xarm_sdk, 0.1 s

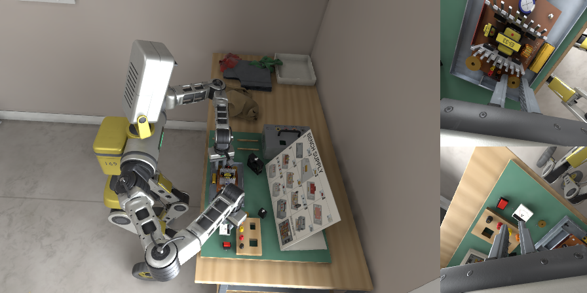R 382 -254 964, 0 0 -100, -76 65 0, 19. L 348 77 873, 0 0 -100, -97 -25 0, 22. Base. Camera 310 -742 1988, 2 64 -76, 100 3 5
right.set_servo_cartesian([382.2, -253.9, 964.2, -179.9, 0.1, -130.9])
right.set_gripper_position(145)
left.set_servo_cartesian([348.1, 77.2, 872.9, 179.9, -0.2, -75.5])
left.set_gripper_position(169)
base.move(0.0, 0.0, 0.0)

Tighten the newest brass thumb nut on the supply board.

right.set_servo_cartesian([382.4, -253.8, 964.4, -180.0, 0.2, -130.9])
left.set_servo_cartesian([348.2, 78.2, 872.9, 179.9, -0.2, -105.7])
left.set_gripper_position(124)
